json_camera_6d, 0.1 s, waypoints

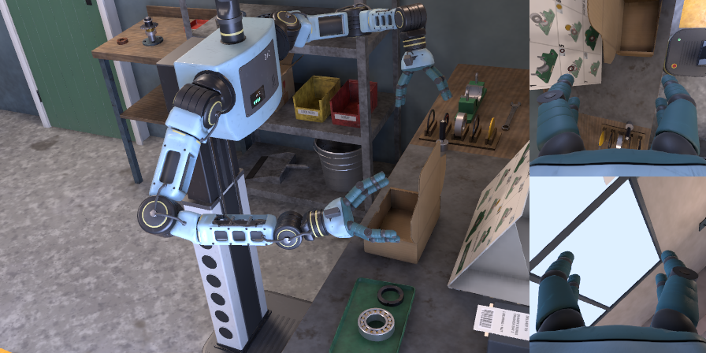R 258 66 1344, 92 -24 -31, -10 -90 42, 112, tips 19 -66 131, 19 66 131, -19 66 131, -19 -66 131. L 435 -215 1740, 20 96 18, -85 8 52, 112, tips 19 66 131, 19 -66 131, -19 -66 131, -19 66 131. Base. Camera 1160, -13 -82 -55
{"right": {"position": [0.258, 0.066, 1.344], "rotation": [0.384, 0.352, 0.854, -0.098, -0.904, 0.417], "gripper": 0.112, "thumb": [0.019, -0.066, 0.131], "index": [0.019, 0.066, 0.131], "middle": [-0.019, 0.066, 0.131], "ring": [-0.019, -0.066, 0.131]}, "left": {"position": [0.435, -0.215, 1.740], "rotation": [-0.490, 0.257, -0.833, -0.849, 0.078, 0.523], "gripper": 0.112, "thumb": [0.019, 0.066, 0.131], "index": [0.019, -0.066, 0.131], "middle": [-0.019, -0.066, 0.131], "ring": [-0.019, 0.066, 0.131]}, "base": [0.000, 0.000, 0.000]}

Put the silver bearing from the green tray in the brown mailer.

{"right": {"position": [0.311, 0.114, 1.413], "rotation": [0.003, -0.493, 0.870, 0.135, -0.862, -0.489], "gripper": 0.112, "thumb": [0.019, -0.066, 0.131], "index": [0.019, 0.066, 0.131], "middle": [-0.019, 0.066, 0.131], "ring": [-0.019, -0.066, 0.131]}, "left": {"position": [0.435, -0.215, 1.739], "rotation": [-0.496, 0.253, -0.831, -0.845, 0.078, 0.529], "gripper": 0.112, "thumb": [0.019, 0.066, 0.131], "index": [0.019, -0.066, 0.131], "middle": [-0.019, -0.066, 0.131], "ring": [-0.019, 0.066, 0.131]}, "base": [0.000, 0.000, 0.000]}
